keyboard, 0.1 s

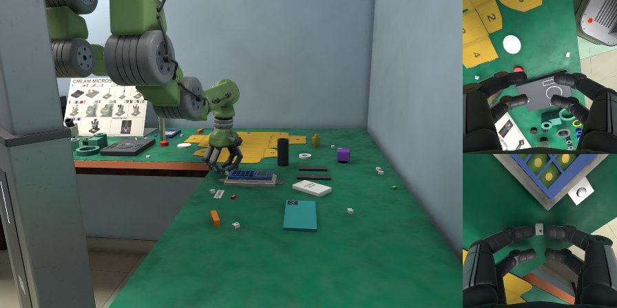R -40 392 1193, -5 100 7, -81 0 -59, 13, tips 18 -14 131, 18 15 131, -18 14 130, -18 -14 130. L -287 198 1489, 0 100 0, -50 0 -87, 34, tips 18 25 130, 18 -25 131, -18 -25 130, -18 25 131. Base. Camera 398, -1 27 96, 100 3 0

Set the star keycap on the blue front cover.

R> x7 thumb 0 4 0 index 0 -4 0 middle 0 -5 0 ring 0 5 0 L> x1
